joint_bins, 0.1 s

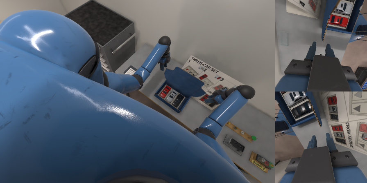R joints 6 24 85 13 -109 -81, 576 -222 186, 2 21 -98, 98 -19 -2, 34. L joints 3 28 81 15 -109 -88, 593 185 197, 0 -24 -97, -100 0 0, 34. Torso joints 787. Base. Camera 75 36 887, 29 24 -93, 63 -77 0

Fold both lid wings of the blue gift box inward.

127 132 124 131 127 118 93 128 128 128 128 128 128 93 128 128 128 128
